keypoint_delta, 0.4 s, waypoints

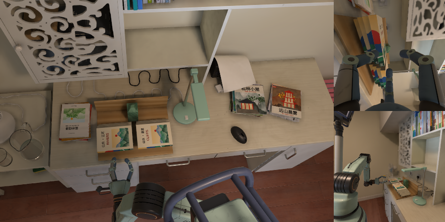R -117 1321 370, -12 0 99, 56 -82 7, 55, tips 0 -35 146, 31 17 147, -31 17 147. Base. Camera 1457, 7 90 43, 100 -8 0

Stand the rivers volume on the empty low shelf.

R496505507515491502486509499t500508498i488493496m512493496 B500500500
